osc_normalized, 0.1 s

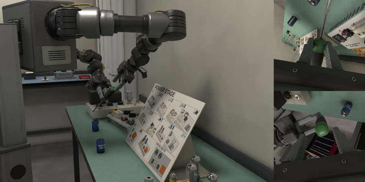R 405 -60 238, -23 66 -72, -37 -74 -56, 57. L 380 11 162, -22 -71 -67, 95 0 -31, 25. Base. Camera -441 -1248 490, 63 76 -19, 77 -64 -1

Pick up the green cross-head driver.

[0.000, 0.000, 0.000, 0.000, 0.000, 0.000, -0.04, 0.000, 0.000, 0.000, 0.000, 0.000, 0.000, 1.00, 0.000, 0.000, 0.000]
